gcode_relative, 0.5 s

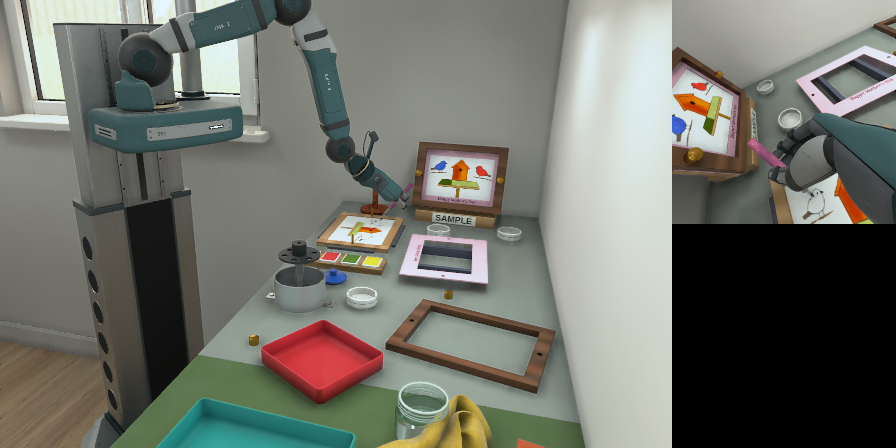R 328 556 83, -25 79 -56, 90 -2 -43, 10, tips 15 34 124, 24 58 125, 6 59 125. Base. Camera 1226 -539 507, -68 65 -34, 69 72 0

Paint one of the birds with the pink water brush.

G91 G1 X0.4 Y-1.9 Z-11.5 A0.0 B0.0 C0.0 S0.0
